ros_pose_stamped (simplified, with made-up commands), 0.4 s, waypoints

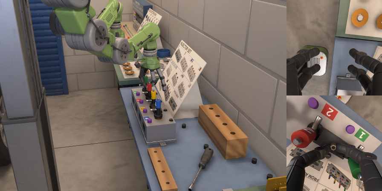R 401 233 130, 0 0 -100, -57 82 0, 5, tips 18 -12 146, 18 10 145, -18 73 147, -18 -72 147. L 280 542 198, 0 0 -100, 100 9 0, 55, tips 18 36 147, 18 -36 146, -18 -36 147, -18 37 146. Base. Camera 131 -1096 682, 16 90 -41, 98 -18 -2
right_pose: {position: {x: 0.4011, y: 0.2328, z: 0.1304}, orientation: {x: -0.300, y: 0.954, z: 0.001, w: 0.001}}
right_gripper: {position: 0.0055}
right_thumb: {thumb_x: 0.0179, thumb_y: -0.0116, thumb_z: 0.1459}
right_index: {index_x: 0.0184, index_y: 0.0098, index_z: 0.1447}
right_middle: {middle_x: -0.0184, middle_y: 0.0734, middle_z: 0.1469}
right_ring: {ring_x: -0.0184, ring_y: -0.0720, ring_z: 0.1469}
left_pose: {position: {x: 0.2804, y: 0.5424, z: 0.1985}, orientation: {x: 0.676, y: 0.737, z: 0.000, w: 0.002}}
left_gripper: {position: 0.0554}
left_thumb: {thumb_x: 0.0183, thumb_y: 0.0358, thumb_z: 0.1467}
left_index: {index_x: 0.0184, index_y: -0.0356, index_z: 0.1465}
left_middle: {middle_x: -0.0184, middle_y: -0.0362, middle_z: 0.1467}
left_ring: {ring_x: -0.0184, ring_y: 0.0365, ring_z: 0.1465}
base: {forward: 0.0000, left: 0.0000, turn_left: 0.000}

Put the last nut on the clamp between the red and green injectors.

right_pose: {position: {x: 0.4000, y: 0.2332, z: 0.1287}, orientation: {x: -0.299, y: 0.954, z: 0.001, w: 0.001}}
right_gripper: {position: 0.0296}
right_thumb: {thumb_x: 0.0179, thumb_y: -0.0223, thumb_z: 0.1467}
right_index: {index_x: 0.0184, index_y: 0.0214, index_z: 0.1459}
right_middle: {middle_x: -0.0184, middle_y: 0.0738, middle_z: 0.1468}
right_ring: {ring_x: -0.0184, ring_y: -0.0742, ring_z: 0.1470}
left_pose: {position: {x: 0.2801, y: 0.5424, z: 0.1982}, orientation: {x: 0.679, y: 0.734, z: 0.001, w: -0.001}}
left_gripper: {position: 0.0552}
left_thumb: {thumb_x: 0.0183, thumb_y: 0.0358, thumb_z: 0.1460}
left_index: {index_x: 0.0184, index_y: -0.0357, index_z: 0.1464}
left_middle: {middle_x: -0.0184, middle_y: -0.0359, middle_z: 0.1467}
left_ring: {ring_x: -0.0184, ring_y: 0.0362, ring_z: 0.1467}
base: {forward: -0.0005, left: 0.0006, turn_left: 0.000}
